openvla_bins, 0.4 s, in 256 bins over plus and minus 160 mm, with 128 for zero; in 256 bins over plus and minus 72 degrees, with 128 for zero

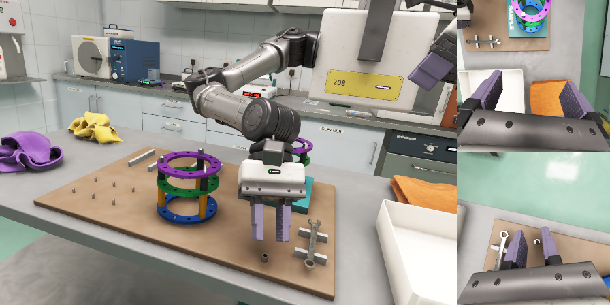R 61 118 422, -4 96 -28, -100 -7 -7, 26. L 350 -134 518, -47 73 50, 51 -24 83, 94. Camera 317, 8 -94 -34

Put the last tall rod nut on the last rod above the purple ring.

128 135 130 126 126 127 71 128 128 128 128 128 128 255
